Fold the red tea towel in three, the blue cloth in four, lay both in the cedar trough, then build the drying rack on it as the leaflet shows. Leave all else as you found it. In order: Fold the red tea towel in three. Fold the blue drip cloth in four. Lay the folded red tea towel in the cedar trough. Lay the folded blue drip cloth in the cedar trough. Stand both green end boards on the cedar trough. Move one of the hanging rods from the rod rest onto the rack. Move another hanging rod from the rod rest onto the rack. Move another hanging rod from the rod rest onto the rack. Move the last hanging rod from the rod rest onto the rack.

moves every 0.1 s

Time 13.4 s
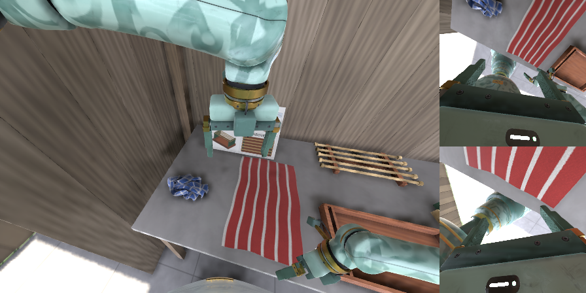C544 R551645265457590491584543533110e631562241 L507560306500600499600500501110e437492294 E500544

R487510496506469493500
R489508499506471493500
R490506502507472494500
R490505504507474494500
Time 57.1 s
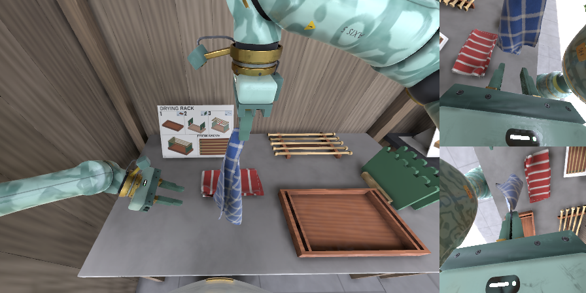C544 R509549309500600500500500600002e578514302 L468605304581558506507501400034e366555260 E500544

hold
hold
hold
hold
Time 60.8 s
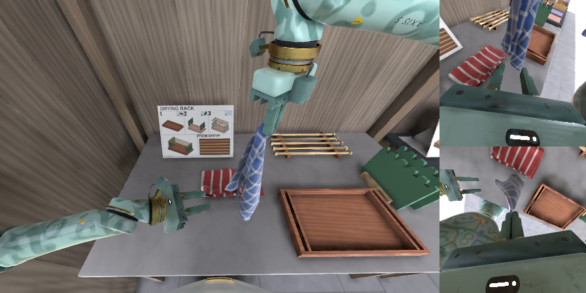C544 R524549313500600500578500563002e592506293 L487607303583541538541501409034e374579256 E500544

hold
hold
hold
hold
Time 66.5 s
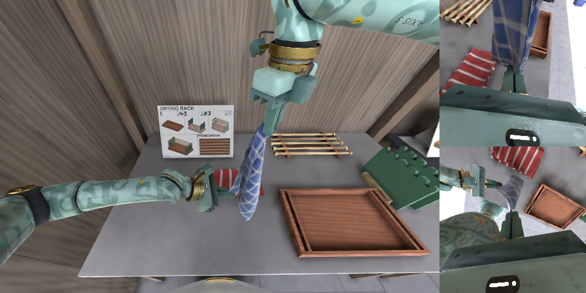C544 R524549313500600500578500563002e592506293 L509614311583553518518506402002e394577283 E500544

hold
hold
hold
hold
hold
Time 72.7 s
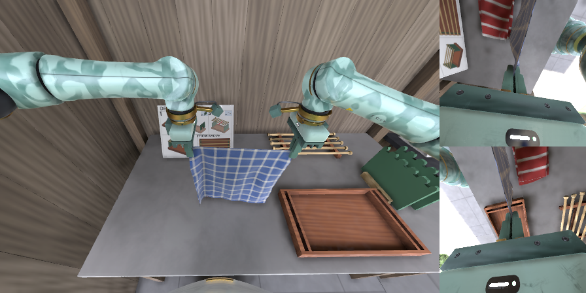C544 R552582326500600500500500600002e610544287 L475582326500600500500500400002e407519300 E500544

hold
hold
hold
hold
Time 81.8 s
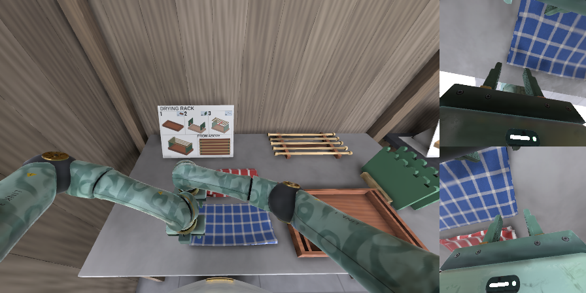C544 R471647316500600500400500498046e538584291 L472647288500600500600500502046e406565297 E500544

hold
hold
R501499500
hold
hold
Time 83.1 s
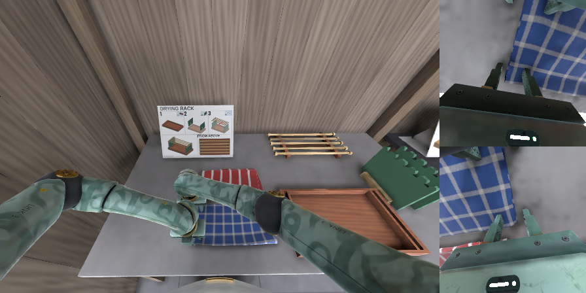C544 R470664320502600500400502497043e529586285 L471664291503600501600497503043e406575292 E500544

R499501500
hold
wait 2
R500500500 L500500500500500500500
R500501499 L500501500500500499500
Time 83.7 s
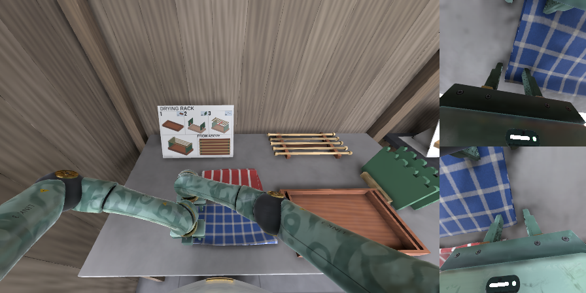C544 R470664320502600500400502497043e528586285 L471664291503600501600497503043e406575292 E500544

R500501499
hold
hold
hold
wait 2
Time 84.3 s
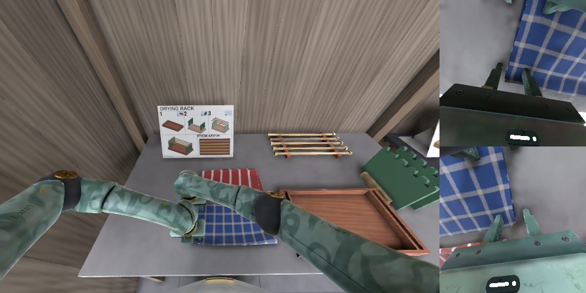C544 R470664320502600501400502497043e528586285 L471664291504600501600496503043e406575292 E500544

R500502500499500499500
hold
R500502499500501499500
hold
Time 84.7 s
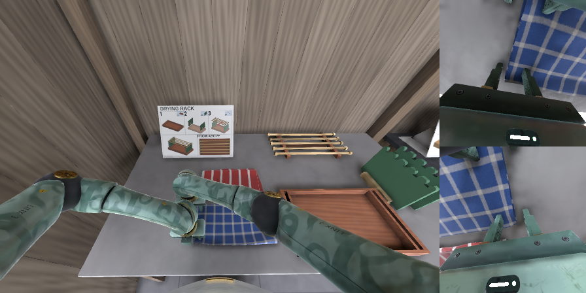C544 R470664320504600501400504497043e527586285 L471664291504600501600496503043e405575292 E500544

R501502500
hold
hold
R501502500500500500460 L500501500500500500460
R501502500500500500460 L500501500500500500460
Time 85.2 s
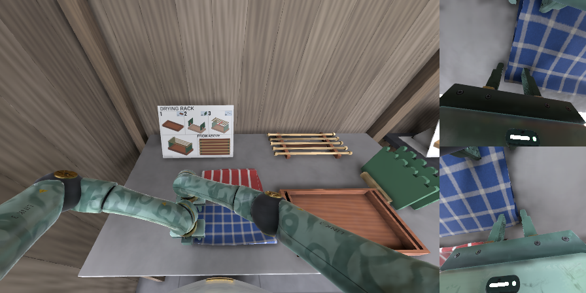C544 R470664320504600501400504497018e527586285 L471664291504600501600496503023e406575292 E500544

R500502499499500500468 L500501500500500500461
hold
R501502500500500500500 L499501499
hold
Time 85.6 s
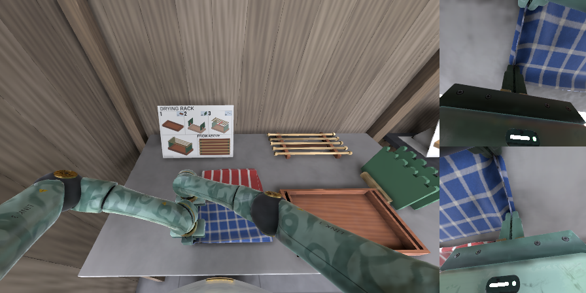C544 R470664320504600500400504497002e527586285 L471664291504600501600496503002e406575292 E500544

R501501500 L499500499
R501499500 L499498499
R501498500 L499497499
R501498500
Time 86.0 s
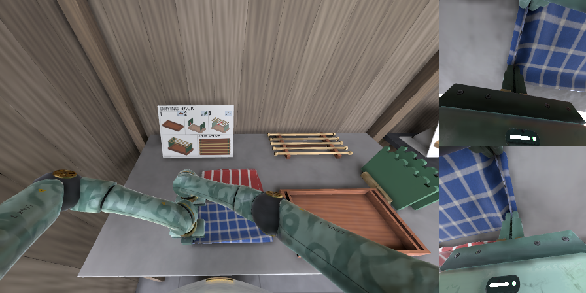C544 R470664319504600500400504497002e527586285 L471663291504600501600496503002e405575292 E500544

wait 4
L501499499
hold
hold
hold
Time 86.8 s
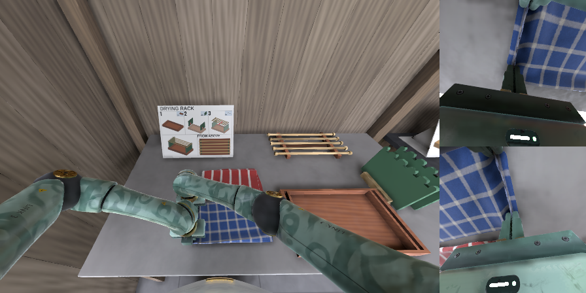C544 R470664319504600500400504497002e527586285 L471663291503600501600496503002e405575292 E500544

R505486500500500501500 L505487499500500501500e506491508
R511472500500500503500 L510474499500500502500e511485513
R518463501 L518464500499500503500
R524460501 L524461500499500502500
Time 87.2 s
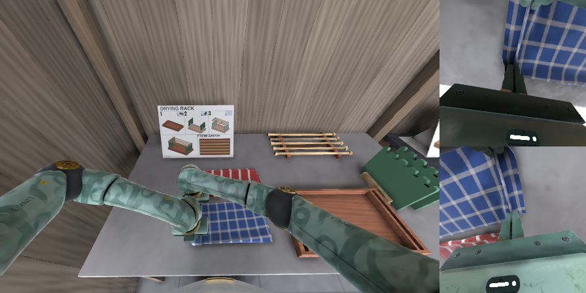C544 R474655320501600501400501497002e538586289 L475655291501600501600499503002e409569296 E500544

R529457501 L529458500
R533456501499500499500 L533457501500500499500
R539459501499500497500 L540459500500500498500
R545464501499500496500 L545464500500500497500
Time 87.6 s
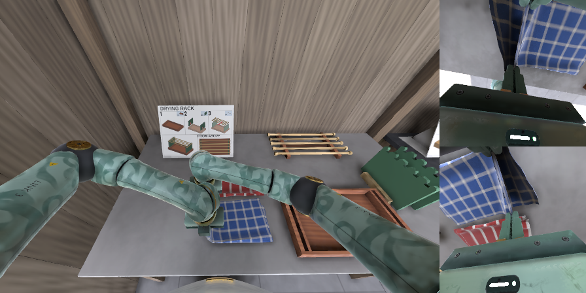C544 R488637320501600501400502497002e554582295 L489637291502600501600498503002e420560303 E500544

R551474501499500495500 L550474500500500496500
R554485502500500494500 L553485501500500494500
R552502502500500494500 L552502501500500494500
R548517502500500494500 L548517501500500494500
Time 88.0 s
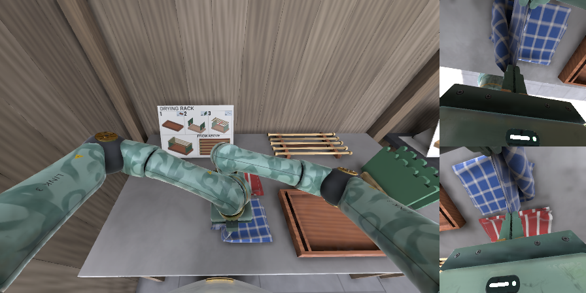C544 R508631321508600501400508497002e571578296 L509632292508600501600492503002e436559306 E500544

R544528501500500494500 L543528500500500494500
R541531501500500494500 L539532500500500494500
R536530500500500495500 L535531500500500494500
R531527500 L531528500
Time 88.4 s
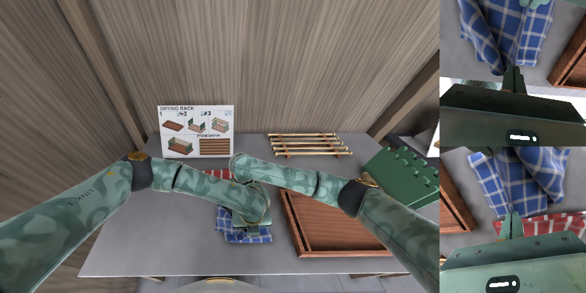C544 R525644321516599500401516497002e581582290 L526644292515599500599485503002e449570301 E500544

R529525501501500498500 L528526500501500496500
R528524501501500497500 L527525501
R528524501 L527525501501501497500
R526522500500500498500 L526524500501501497500
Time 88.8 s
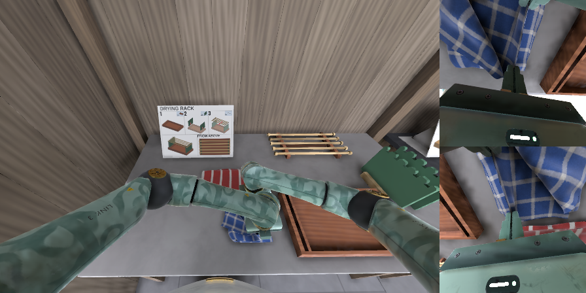C544 R537655321519598500402519497002e587586285 L538654293518598500598482503002e459577294 E500544

R517514500 L516516500
R506504500501500499500
L499500500500500499500
hold
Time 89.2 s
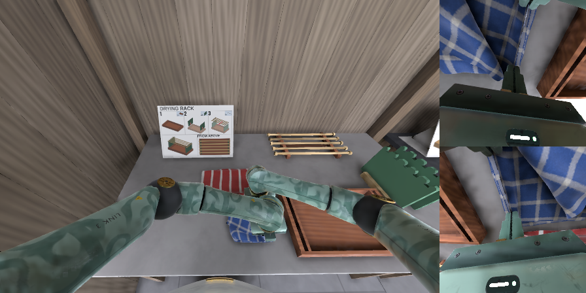C544 R542658321521598501402521497002e589587283 L542658293521598501598479503002e463580291 E500544

hold
hold
hold
hold
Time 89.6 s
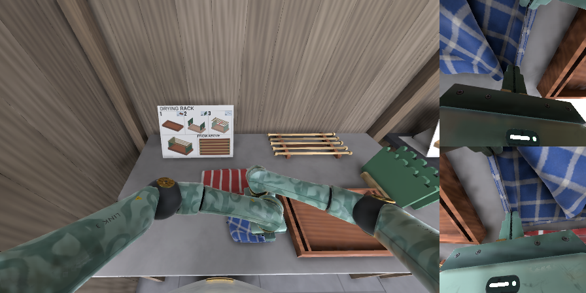C544 R541658321521598501402521497002e589587283 L542658293521598501598479503002e463580291 E500544

R500499500500500500518 L499499500500500500518
hold
L500499500
hold
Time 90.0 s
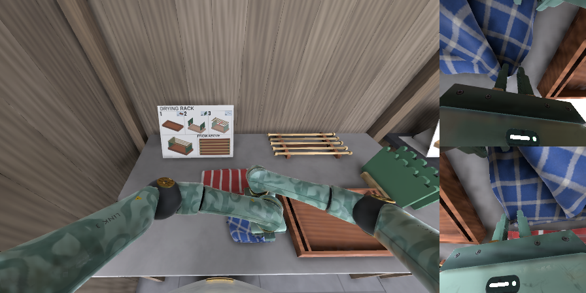C544 R542658321521598501402521497020e589587283 L542658293521598501598479503020e463580291 E500544

R505499500 L506499500
R515499500 L516499500
R520490500500500500515 L520490500500500500515
R516473500 L515474499
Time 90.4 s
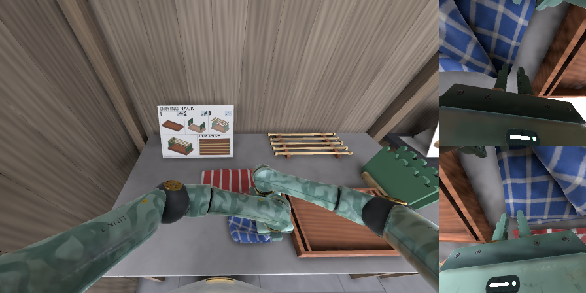C544 R547656321521598501402521497020e592585282 L548656293520598501598480503033e468580289 E500544

R510464500500503501522 L503466501500500500520
R508467500499508502500 L489470503500501501500
R510475500498513503524 L481481505500502503500
R511483500498516504500 L478490506500503504500
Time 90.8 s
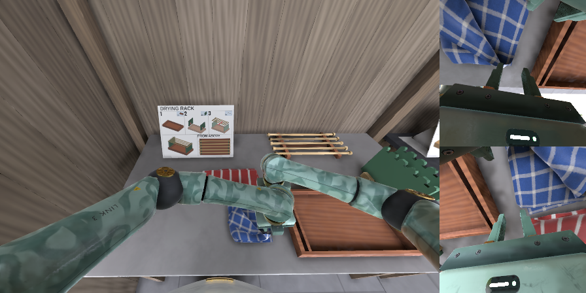C544 R551644322517599497402517510043e600579282 L544646294518598501598482501040e465574294 E500544

R512487500499517505515 L477495506500504504500
R512488499499518505500 L476497506500504504500
R512488499498518504500 L476497506500504504500
R512488500498518505500 L477498506500503504500
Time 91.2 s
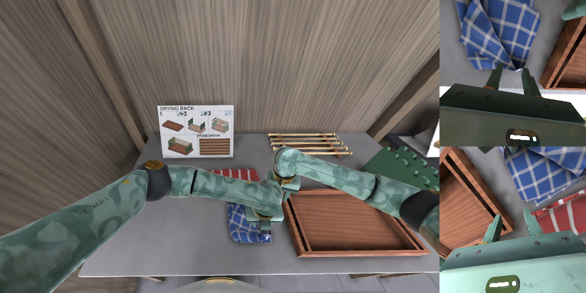C544 R556639321509599492407511534046e605575280 L534645297513599500599487495040e458572297 E500544

R512489500499517505505 L477498506500503504500
R512489500499517505500 L476497506500503504500
R512489500498518505500 L476497505500504504500
R512488501498518505500 L476497506501504504500
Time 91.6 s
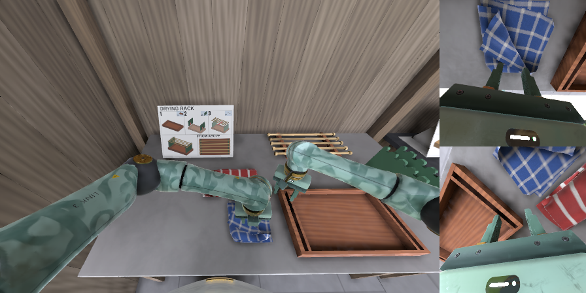C544 R561635322499599490418505557051e611571276 L524644300508600500599492490040e451570300 E500544

R512488501499518505505 L477497506500503504500
R512488500499517504500 L477497506500503504500
R512489500499517504500 L477497506500504505500
R512489501499518505500 L476497506500504505500
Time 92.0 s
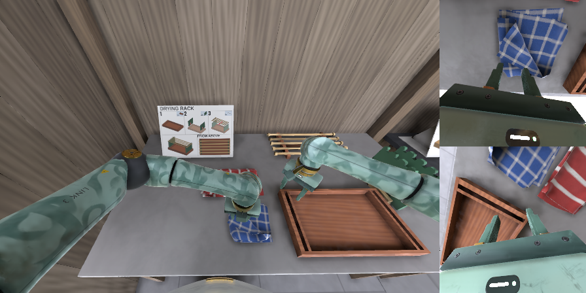C544 R566631322490599490435501576056e616568272 L515643302502600500599498485040e445568302 E500544

R510491501499514504500 L482497504
R505494500499507502500 L491498502
hold
R500499500
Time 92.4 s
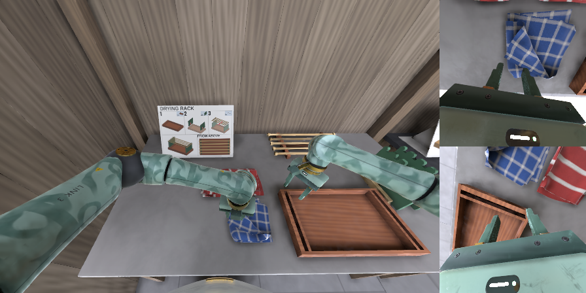C544 R568629322486598490442500582056e619566270 L511643303501600500599499484040e442567303 E500544

L500499500
L498501500501498497497
L496504499501495491500
L494506498501492486500
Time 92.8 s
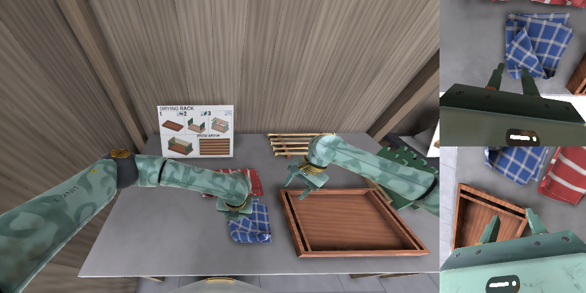C544 R568629322486598490442500582056e618566270 L510644303508600501599492488037e438568302 E500544

L493507497501490485500
L493507497501490484496
L494506498501491484500
L494506499502491484500
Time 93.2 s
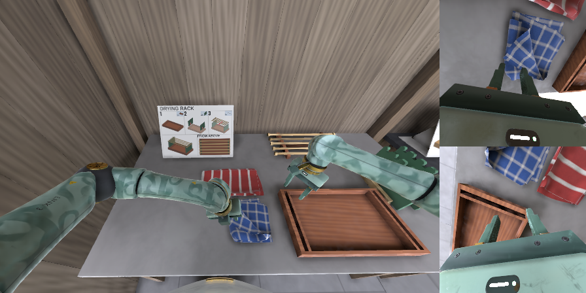C544 R568629322486598490442500582056e619566270 L508647302530595505595470502033e423575298 E500544

L493506498502490485500e468515483
L493506498501490484495
L493505498501491484500
L493506498501491484500
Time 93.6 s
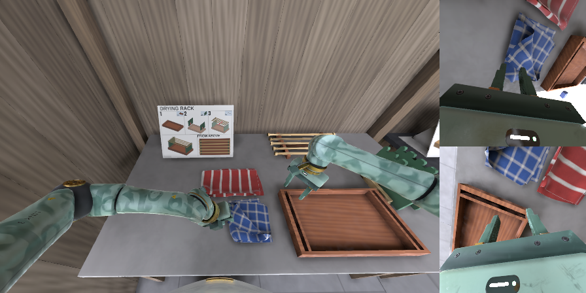C544 R568629322486598490442500582056e619566270 L505649302549586512585450514028e410582290 E500544

L494506499502490485500
L494507499502491486496
L495510499501493486500
L498515500501495489500
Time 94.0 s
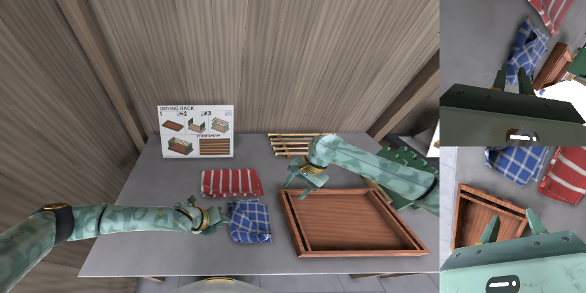C544 R568629322486598490442500582056e619566270 L503653302563575520571434522024e401589279 E500544

L503520501502497492500
L505517501502499495500
L503509500
hold
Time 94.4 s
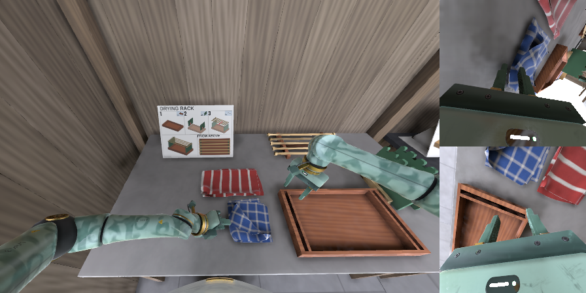C544 R568629322486598490442500582056e619566270 L504659302567571523567429522024e402593274 E500544

hold
hold
L506498502
L512498504
L516498505
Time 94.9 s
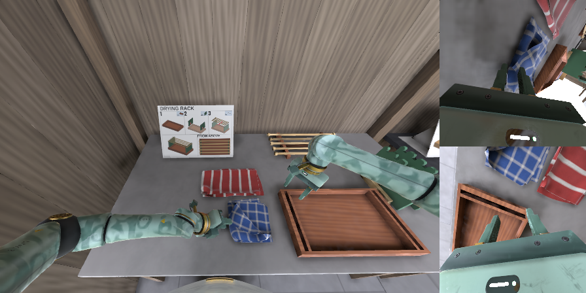C544 R568629322486598490442500582056e619566270 L506659303567571523567429522024e404594275 E500544

L515498505
L509497503
L503498501
hold
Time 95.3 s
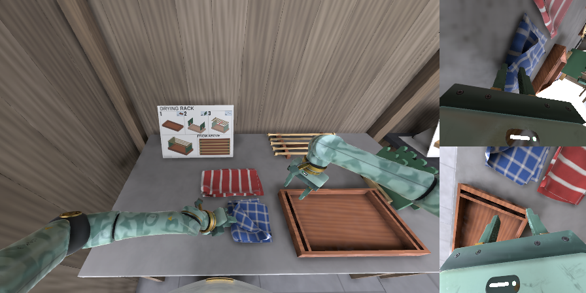C544 R568629322486598490442500582056e619566270 L511659304567571523567429522024e408595276 E500544

L500499500500500500476
hold
hold
hold
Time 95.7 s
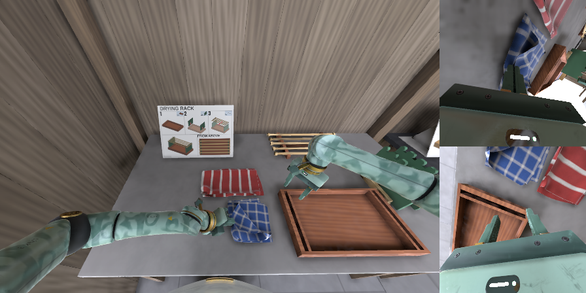C544 R568629322486598490442500582056e619566270 L510659304567571522567429522002e408595276 E500544

hold
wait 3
L504489501500500502500e503494509
L509479503499500504500e508490516
L516475506498500506500
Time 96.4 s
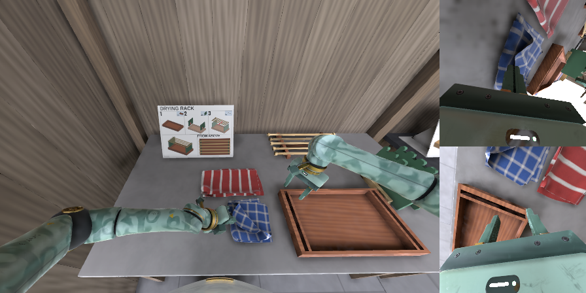C544 R568629322486598490442500582056e619566270 L512655305565573522569431523002e409593279 E500544

L520478509498500507500
L523480511498500507500
L522482511498500506500
L514488507
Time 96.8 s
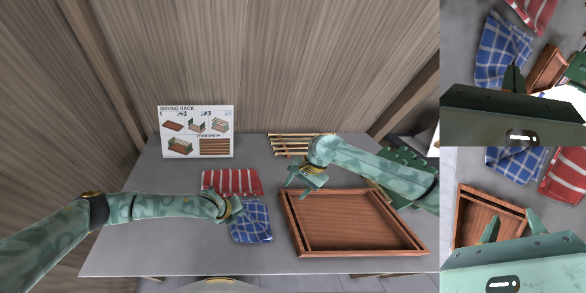C544 R568629322486598490442500582056e619566270 L521647309558579520575439525002e419589287 E500544

L505494503499500501500
hold
L500499500500500500500
hold
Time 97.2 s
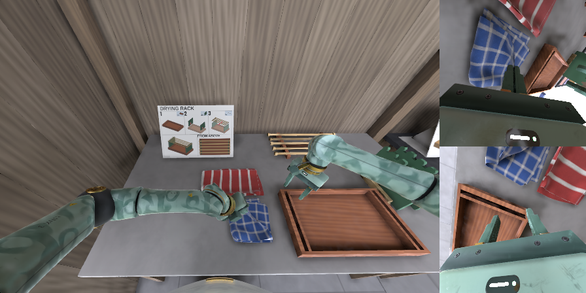C544 R568629322486598490442500582056e619566270 L522646310557580519576440525002e421588289 E500544

hold
hold
hold
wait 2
L512504505499500502500
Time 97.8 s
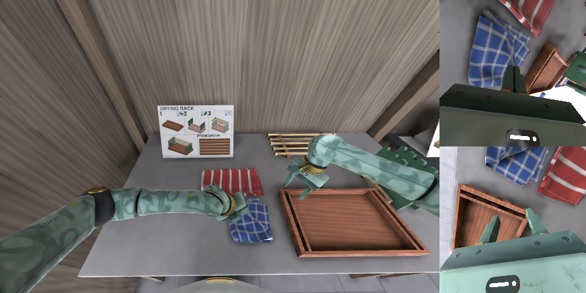C544 R568629322486598490442500582056e619566270 L522646310557580519576440525002e421588289 E500544

L525509511499500504500
L532512514499500505500e544496508
L531513513499500505500e543496506
L526514511499500504500e539498501
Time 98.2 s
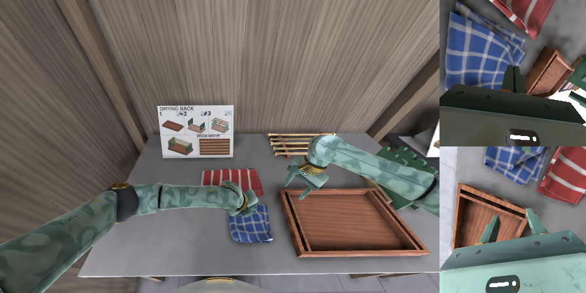C544 R568629322486598490442500582056e618566270 L534651315552583517579445526002e436587291 E500544

L522516509e534501497
L519516508500500502500
L517517507500500502500
L511510504
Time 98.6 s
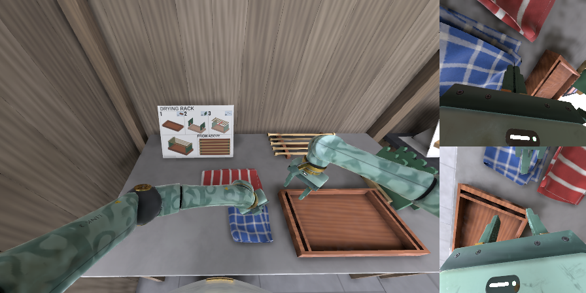C544 R568629322486598490442500582056e618566270 L542659319549585516581448526002e450587290 E500544

L504503501
hold
hold
hold
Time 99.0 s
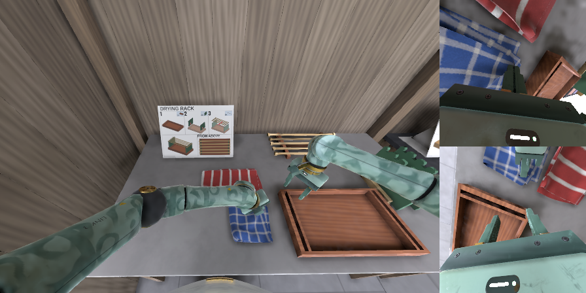C544 R568629322486598490442500582056e619566270 L544660319549585517581448526002e452587289 E500544

L500499500500500501514
hold
hold
hold
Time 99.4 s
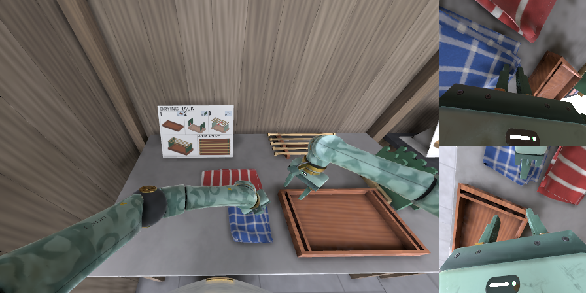C544 R568629322486598490442500582056e619566270 L543660319549586517582449527016e452587289 E500544

L501499500
L506499503
L511499507
L514498508
